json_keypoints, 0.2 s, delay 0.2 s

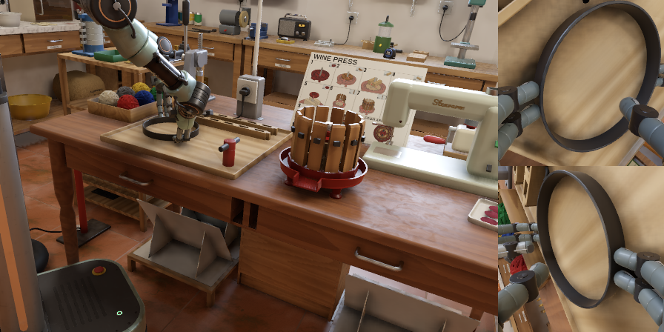R 398 0 54, 15 79 -59, -11 -58 -80, 59, tips 0 -38 145, 12 38 146, -12 39 146. L 426 146 50, -10 -52 -85, -15 -83 53, 72, tips 0 44 145, 12 -45 146, -12 -45 147. Base. Camera -114 -1115 470, 54 74 -41, 83 -56 8
{"right": {"points": [380.2, -94.8, 125.1, 402.1, 23.2, 85.7, 393.6, -23.0, 22.0], "thumb": [0.0, -38.1, 145.2], "index": [11.5, 37.8, 146.2], "middle": [-11.5, 38.6, 146.2]}, "left": {"points": [437.5, 208.3, 152.0, 418.6, 107.3, 74.6, 432.9, 184.5, 25.7], "thumb": [0.0, 44.3, 145.5], "index": [11.5, -45.3, 146.4], "middle": [-11.5, -45.2, 146.7]}, "base": [0.0, 0.0, 0.000]}

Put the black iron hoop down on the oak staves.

{"right": {"points": [381.9, -87.6, 125.2, 403.8, 30.5, 86.1, 395.3, -14.9, 22.9], "thumb": [0.0, -38.3, 145.2], "index": [11.5, 37.1, 146.4], "middle": [-11.5, 37.1, 146.4]}, "left": {"points": [435.6, 202.7, 151.4, 417.6, 106.6, 71.2, 429.8, 172.9, 28.6], "thumb": [0.0, 43.7, 145.7], "index": [11.5, -41.5, 147.2], "middle": [-11.5, -41.5, 146.5]}, "base": [0.0, 0.0, 0.001]}
